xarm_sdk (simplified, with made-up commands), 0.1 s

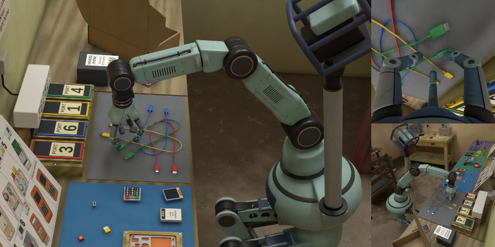R 567 65 33, -8 -10 -99, 99 -16 -7, 49, tips 0 -32 146, 28 16 147, -28 16 147. Base. Camera 556 1529 1227, -9 -79 -61, -99 5 9
arm.set_servo_cartesian([567.0, 65.3, 32.9, -176.2, 6.6, 81.4])
arm.set_gripper_position(290)
arm.move_thumb(0.0, -32.1, 146.4)
arm.move_index(28.1, 16.1, 146.8)
arm.move_middle(-28.1, 16.0, 146.8)
base.move(0.0, 0.0, 0.0)

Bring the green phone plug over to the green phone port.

arm.set_servo_cartesian([567.0, 65.2, 30.7, -176.2, 6.6, 81.4])
arm.set_gripper_position(295)
arm.move_thumb(0.0, -32.3, 146.4)
arm.move_index(28.5, 16.5, 146.2)
arm.move_middle(-28.5, 16.5, 146.2)
base.move(-0.2, -0.1, 0.0)
